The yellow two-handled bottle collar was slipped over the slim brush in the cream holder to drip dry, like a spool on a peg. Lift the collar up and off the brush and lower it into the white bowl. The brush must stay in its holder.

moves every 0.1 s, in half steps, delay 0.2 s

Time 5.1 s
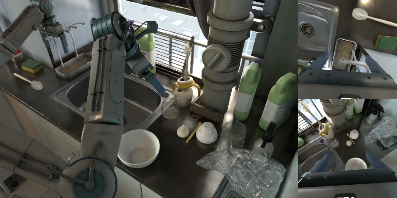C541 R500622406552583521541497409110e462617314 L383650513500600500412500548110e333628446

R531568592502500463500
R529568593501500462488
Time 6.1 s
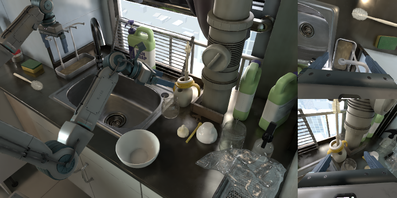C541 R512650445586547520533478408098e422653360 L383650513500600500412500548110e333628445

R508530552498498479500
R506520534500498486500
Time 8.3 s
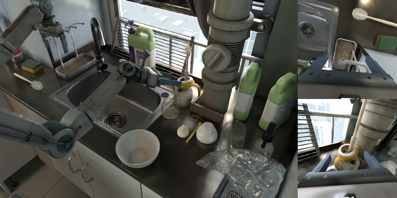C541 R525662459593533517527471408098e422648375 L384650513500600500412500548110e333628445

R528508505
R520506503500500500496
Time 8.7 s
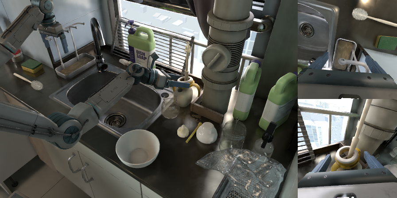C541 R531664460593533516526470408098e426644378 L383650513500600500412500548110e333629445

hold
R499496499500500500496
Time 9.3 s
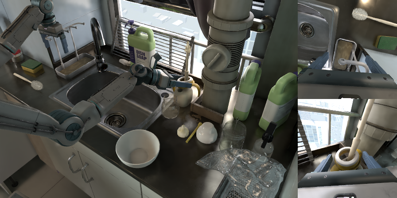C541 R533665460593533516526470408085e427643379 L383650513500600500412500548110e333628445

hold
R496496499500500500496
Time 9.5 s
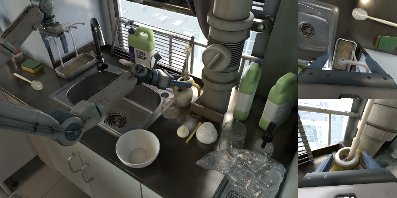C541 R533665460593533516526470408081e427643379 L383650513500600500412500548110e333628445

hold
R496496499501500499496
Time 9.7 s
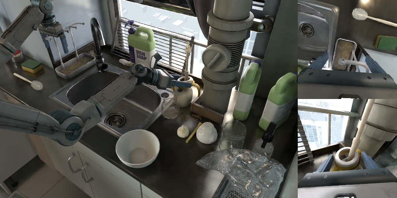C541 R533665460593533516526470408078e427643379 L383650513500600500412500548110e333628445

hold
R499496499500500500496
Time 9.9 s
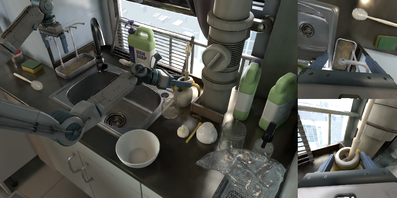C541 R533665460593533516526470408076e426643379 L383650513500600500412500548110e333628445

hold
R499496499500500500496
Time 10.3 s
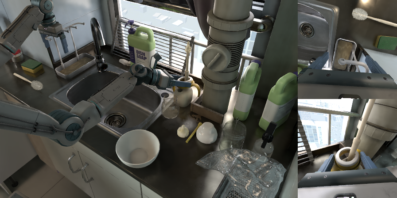C541 R533665460593533516526471408076e427643379 L383650513500600500412500548110e333628445

R497476497504504501500
R494466494507508504500
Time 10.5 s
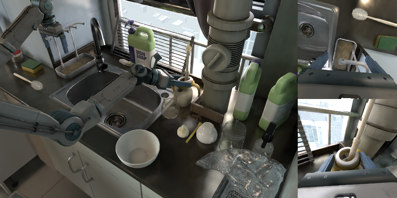C541 R533664460593533516526471408076e427643379 L383650513500600500412500548110e333628445

R494458492511514506500
R493450490516520510500
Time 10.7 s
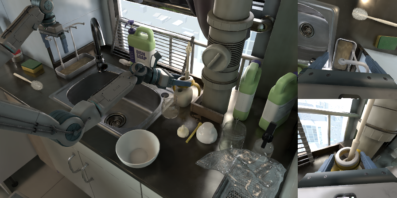C541 R533662460593533515525473407076e427643379 L384650513500600500412500548110e333628445

R494442489520524511500
R494434492523528514500
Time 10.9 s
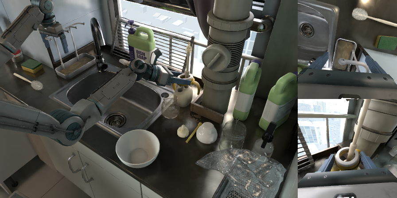C541 R532659459593535511520477405076e427642379 L383650513500600500412500548110e333628445

R494428494524530515500
R496420499524530515500
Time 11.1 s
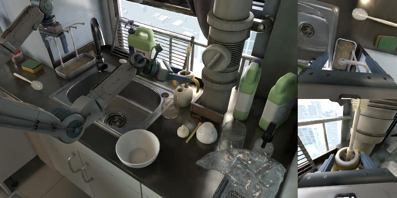C541 R532654458592538506513484402076e428641381 L383650513500600500412500548110e333628445

R496414499523528514500
R499406499517522511500
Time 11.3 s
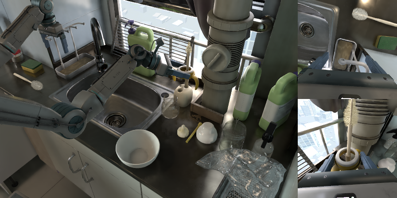C541 R532647458590543501505492400076e429638384 L383650513500600500412500548110e333628445

R503398497513516507500
R503390497
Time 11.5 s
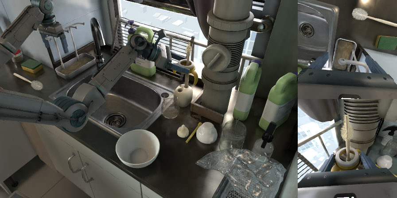C541 R532640458589546497498498400076e431634388 L383650513500600500412500548110e333628445

R501390499
R499392499
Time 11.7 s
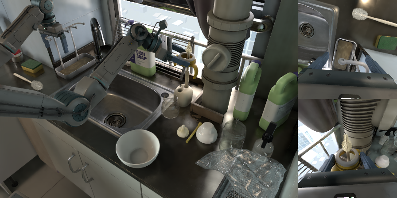C541 R532628458588548495494501400076e433631390 L383650513500600500412500548110e333629445

R497400500500500500500
R497420500
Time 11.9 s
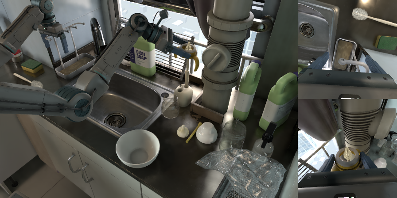C541 R533621458588548495494501400076e435628392 L383650513500600500412500548110e333629445

R497440500
R497466500
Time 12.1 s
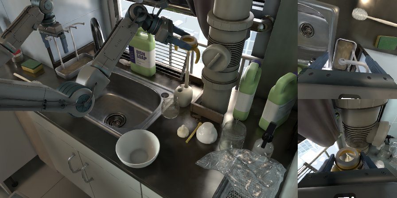C541 R533614458588548495494501400076e436625393 L383650513500600500412500548110e333629445

hold
hold
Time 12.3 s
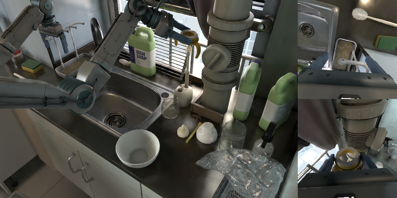C541 R533610458588548495494501400076e437623394 L383650513500600500412500548110e333629445

hold
R486496486
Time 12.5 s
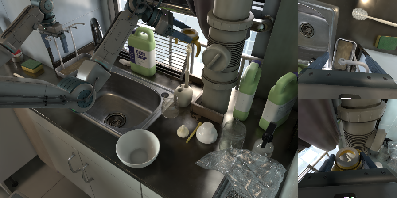C541 R533610458588548495494501400076e437623394 L383650513500600500412500548110e333629445

R473496471500500503500
R453500445499498507500
R438502423499496513500
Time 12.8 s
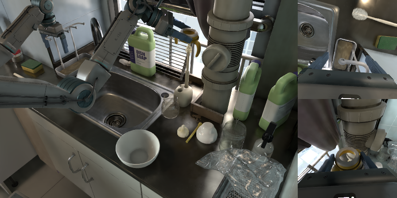C541 R532610457588548495494501400076e436625393 L383651513500600500412500548110e333629445

R427512403499494518500
R424518392499494521500
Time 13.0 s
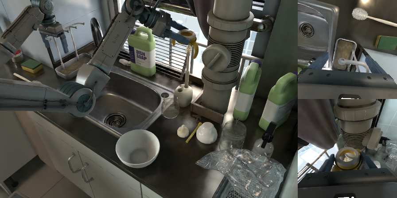C541 R528610453586550496495501400076e436630388 L383651513500600500412500548110e333629445

R424528386496494524500
R428534385496494527500
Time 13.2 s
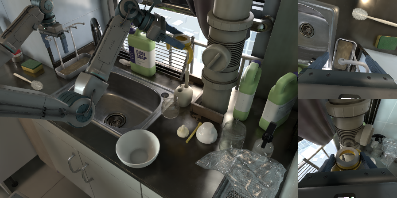C541 R520612442583556498497500400076e437635380 L383650513500600500412500548110e333629445

R432542383496494530500
R435548383496494530500
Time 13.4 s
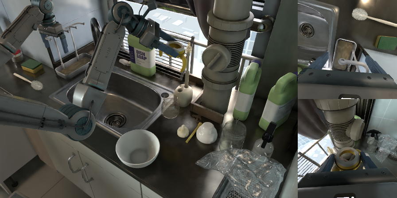C541 R514615432579562499499499400076e439639370 L383650513500600500412500548110e333628445

R438556383497492531500
R441562386496492533500
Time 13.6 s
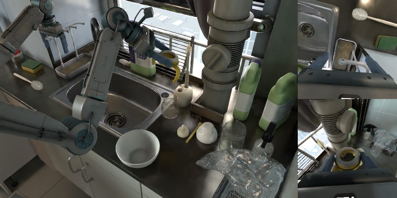C541 R510618424574567500501499400076e442640358 L383650513500600500412500548110e333628445

R445570387495492534500
R448576393496490535500
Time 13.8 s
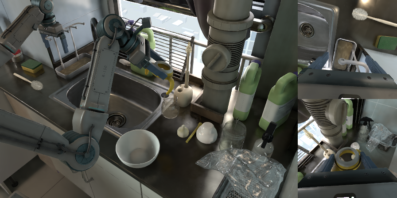C541 R505624414568573501504498400076e446639343 L383650513500600500412500548110e333628445

R451584399496490535500
R452590406498490537500
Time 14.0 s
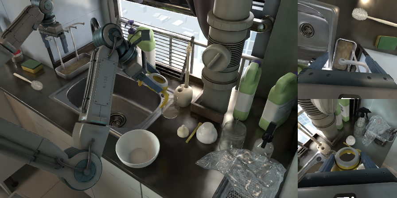C541 R500630405561579502507497400076e450635327 L383650513500600500412500548110e333628445

R458590420497492534500
R464582437497494531500
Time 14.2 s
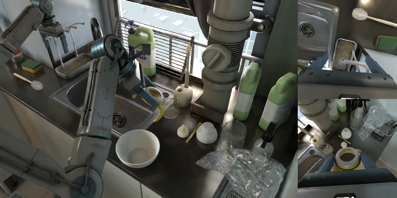C541 R496638396553585503510497401076e454627311 L383650513500600500412500548110e333628445

R473566456497496525500
R481546470497496517500
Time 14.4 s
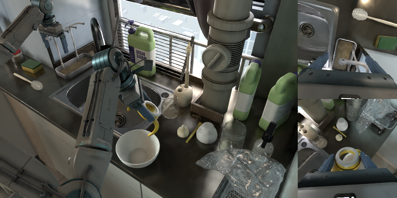C541 R492648388542591503514497401076e456619300 L383650513500600500412500548110e333628446

R490526485499498510500
hold
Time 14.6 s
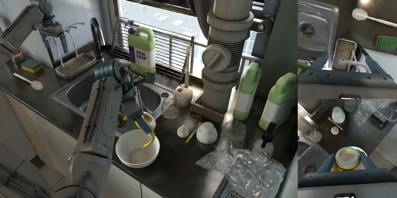C541 R491652386537593503515497401076e456615296 L383650513500600500412500548110e333628446

hold
hold
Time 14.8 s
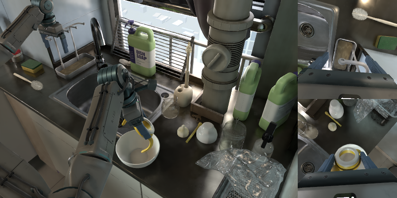C541 R490654385534594503516497401076e456614295 L383651513500600500412500548110e333628446

hold
R496510499
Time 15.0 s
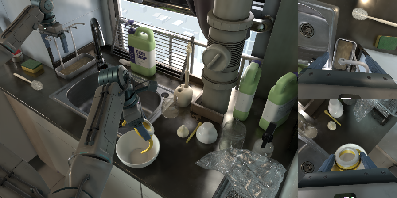C541 R490654385534594503516497401076e456614295 L383650513500600500412500548110e333628446

R496526499
R496542499
R496548499
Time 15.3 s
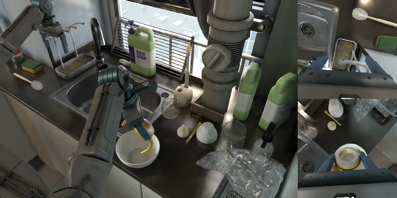C541 R490655385534594503516497401076e455616295 L383650513500600500412500548110e333628446

R496546499
R496540499
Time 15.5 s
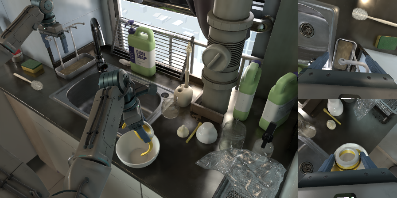C541 R490659385534594503516497401076e453619295 L383650513500600500412500548110e333628446

R499530499
R499522499
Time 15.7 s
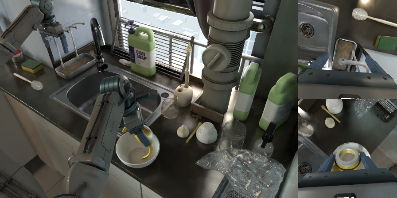C541 R490664385534594503516497401076e450623296 L383650513500600500412500548110e333628446

hold
hold
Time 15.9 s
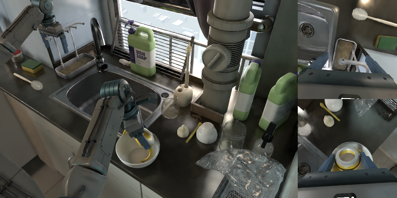C541 R490667385534594503516497401076e449625296 L383650513500600500412500548110e333628446

R496498499
hold
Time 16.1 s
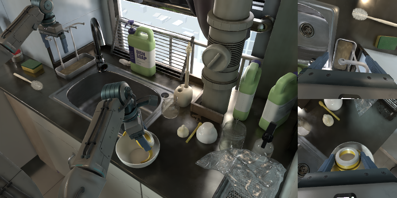C541 R490668385534594503516497401076e449625296 L383650513500600500412500548110e333628446

hold
hold
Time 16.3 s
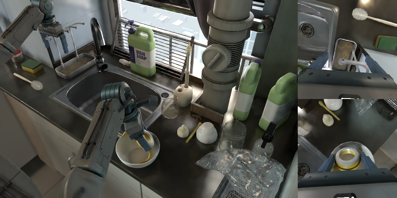C541 R490668385534594503516497401076e449625296 L383650513500600500412500548110e333628446

hold
R499498499500500500510
R499498499501500499508
hold
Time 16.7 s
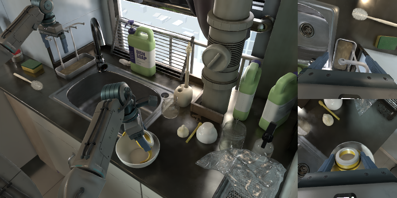C541 R490668385534594503516497401076e449625296 L383650513500600500412500548110e333628446

hold
R496490499
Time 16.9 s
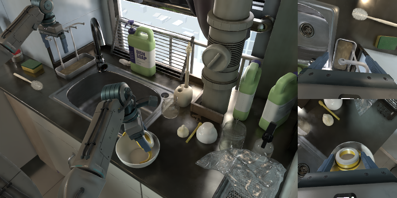C541 R490668385534594503516498401086e449625295 L383650513500600500412500548110e333628446

R493482499
R490468499
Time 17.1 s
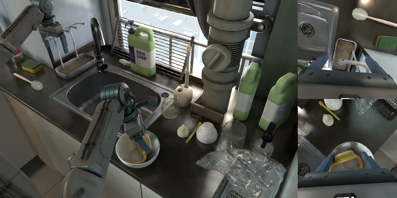C541 R490668385534594503516498401086e449625295 L383650513500600500412500548110e333628446

R487454499499500499500
R487440499499500496500
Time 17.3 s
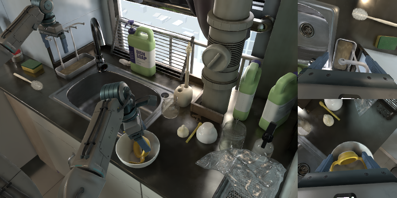C541 R489666385534594503516498401086e450623295 L383650513500600500412500548110e333628446

R486426497500500494500
R489418497501500490500
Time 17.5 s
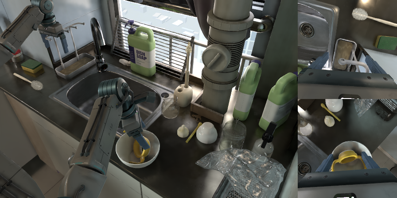C541 R488662385535594503516497401084e452621295 L383650513500600500412500548110e333628446

R489420497501500490500
R491432497501500490500
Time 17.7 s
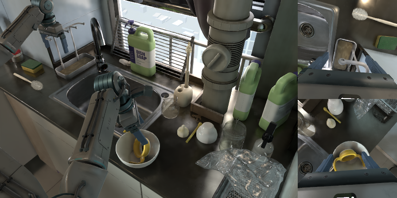C541 R487653385538592503515497401084e455615294 L383650513500600500412500548110e333628446

R494448500
R496466499500500494500
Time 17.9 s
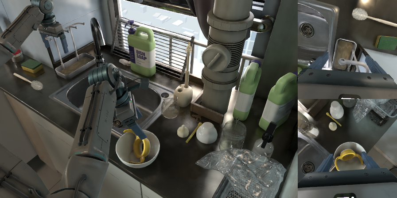C541 R487647384541591504515497401084e457610293 L383650513500600500412500548110e333628446

R497482500500500497500
hold
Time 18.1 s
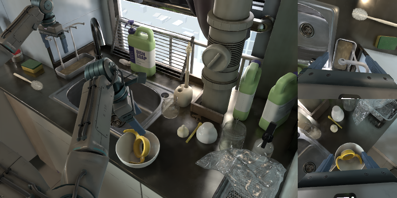C541 R487645385542591504515497401084e459608293 L383650513500600500412500548110e333628446

hold
R497498497
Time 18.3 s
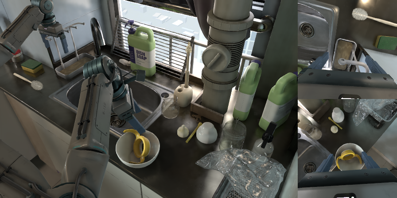C541 R487645385542590504515497401084e459608293 L383650513500600500412500548110e333628446

hold
hold
hold
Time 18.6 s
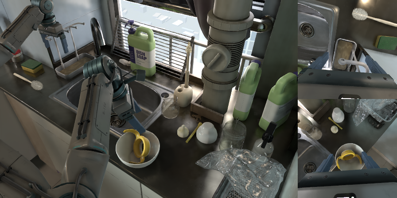C541 R487645385542590504515497401084e459608293 L383650513500600500412500548110e333628446

hold
hold
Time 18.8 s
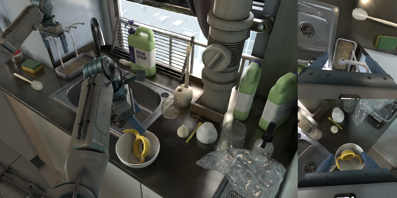C541 R487645385542590504515497401084e459608293 L383650513500600500412500548110e333628446

hold
hold
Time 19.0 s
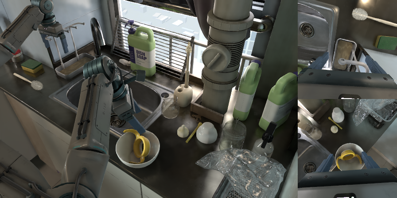C541 R487645385542591504515497401084e459608293 L383650513500600500412500548110e333628446

hold
hold
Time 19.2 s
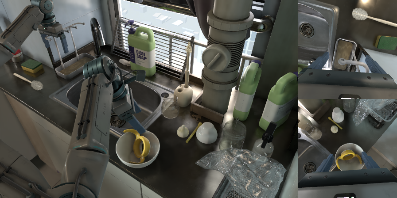C541 R487645385542591504515497401084e459608293 L383650513500600500412500548110e333628446

hold
hold
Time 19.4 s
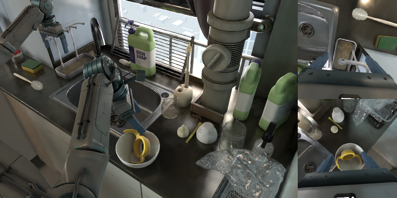C541 R487645385542591504515497401084e459608293 L383650513500600500412500548110e333628446

done
